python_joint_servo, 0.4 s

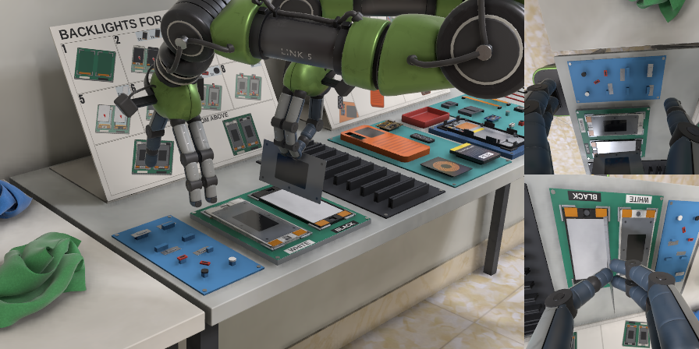R joints -43 15 73 -21 -103 -55, 433 88 916, -1 24 -97, -10 96 24, 0, tips 0 -7 144, 12 6 146, -12 6 146. L joints 21 -12 105 22 -59 145, 431 319 933, -1 0 -100, 99 -15 -1, 126, tips 0 75 145, 12 -74 147, -12 -74 147. Torso joints 812. Base. Camera -379 924 1366, 67 -63 -39, -68 -73 3
right.servo_j([-0.748, 0.257, 1.276, -0.374, -1.791, -0.956])
right.gripper.move(0.000)
right.move_thumb(0.000, -0.007, 0.144)
right.move_index(0.012, 0.006, 0.146)
right.move_middle(-0.012, 0.006, 0.146)
left.servo_j([0.368, -0.216, 1.835, 0.379, -1.026, 2.525])
left.gripper.move(0.126)
left.move_thumb(0.000, 0.075, 0.145)
left.move_index(0.012, -0.074, 0.147)
left.move_middle(-0.012, -0.074, 0.147)
torso.move(0.812)
base.move(0.000, 0.000, 0.000)

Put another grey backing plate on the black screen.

right.servo_j([-0.742, 0.270, 1.204, -0.327, -1.763, -0.849])
right.move_thumb(0.000, 0.002, 0.140)
right.move_index(0.012, -0.001, 0.143)
right.move_middle(-0.012, -0.002, 0.143)
